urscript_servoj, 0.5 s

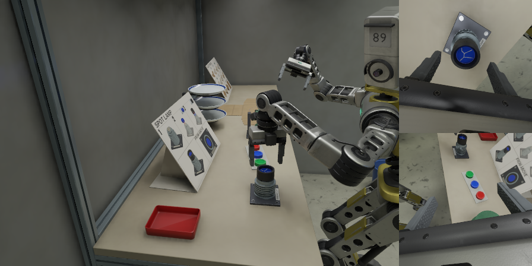R joints 77 39 -30 103 115 -89 138, 400 -89 291, 3 84 -54, 92 19 35, 110. L joints 97 77 -73 102 -83 114 -30, 377 405 137, 0 0 -100, -84 -54 0, 85. Torso joints 338. Base. Camera 163 1233 602, 45 -80 -39, -88 -47 -5
servoj([1.3461, 0.6821, -0.5207, 1.7986, 2.0034, -1.5564, 2.4107]) # right
rq_move(0) # right
servoj([1.6999, 1.3420, -1.2669, 1.7878, -1.4415, 1.9841, -0.5198]) # left
rq_move(57) # left
set_torso([0.338])
set_base([0.000, 0.000, 0.0000])

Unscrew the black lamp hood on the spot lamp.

servoj([1.6137, 1.3874, -1.3004, 1.8431, -1.4764, 1.8708, -0.5262]) # left
rq_move(69) # left
set_base([0.000, 0.000, 0.0002])
